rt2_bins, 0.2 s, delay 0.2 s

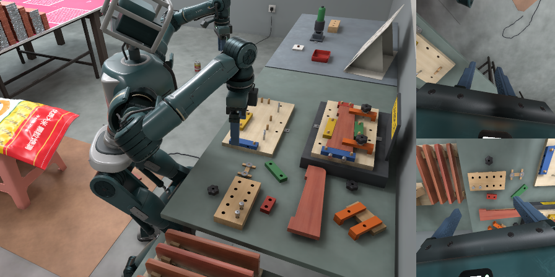R 350 -378 1087, 1 0 -100, 26 97 1, 110. L 350 379 991, 0 0 -100, -17 98 0, 41. Base. Camera 263 -1113 1605, 0 80 -60, 100 -3 -3

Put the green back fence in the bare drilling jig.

0 133 132 122 128 128 121 93 128 128 128 128 128 128 159 128 128 128
